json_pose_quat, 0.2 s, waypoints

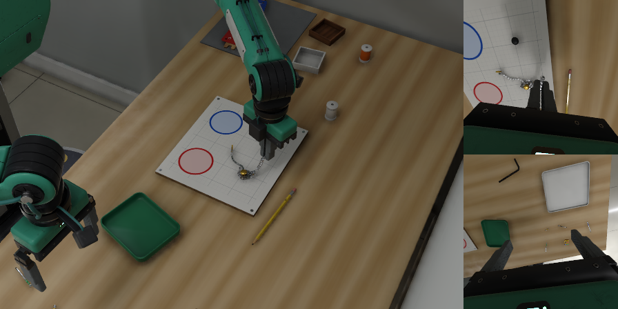R 664 -339 246, 0 0 -100, 0 -100 0, 110. L 746 149 73, -1 1 -100, 97 -25 -1, 4. Camera 1172 -637 1090, -36 55 -75, 84 55 0
{"right": {"position": [0.664, -0.339, 0.246], "rotation": [0.000, -1.000, 0.000, 0.001], "gripper": 0.110}, "left": {"position": [0.746, 0.149, 0.073], "rotation": [0.005, -0.789, -0.614, 0.003], "gripper": 0.004}}

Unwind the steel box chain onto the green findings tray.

{"right": {"position": [0.665, -0.339, 0.245]}, "left": {"position": [0.723, 0.107, 0.098], "rotation": [0.003, -0.791, -0.612, 0.002], "gripper": 0.000}}
